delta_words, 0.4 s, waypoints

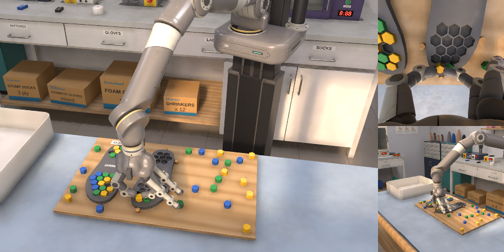R -139 820 831, 4 100 -1, 99 -4 -16, 12, tips 0 -21 158, 30 116 164, 0 15 160, -30 120 162. Base. Camera 862, 1 56 83, 100 -1 0

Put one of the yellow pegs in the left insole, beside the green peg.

R right 0 tipaway 0 close 2t500501500i500501499m500499500r500501499 B500500500
